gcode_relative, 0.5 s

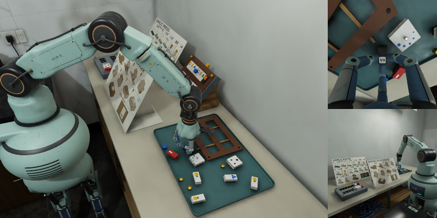R -259 -547 37, 0 0 -100, -39 92 0, 20, tips 0 -19 146, 16 10 146, -15 9 145. Base. Camera -855 -244 792, 73 -25 -64, -32 -95 0

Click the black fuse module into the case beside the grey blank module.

G91 G1 X3.3 Y18.8 Z53.1 A0.0 B0.1 C4.0 S5.4
M100 (thumb) 0.0 2.6 -1.4
M100 (index) -1.3 -1.1 -1.2
M100 (middle) 1.6 -1.0 -1.2
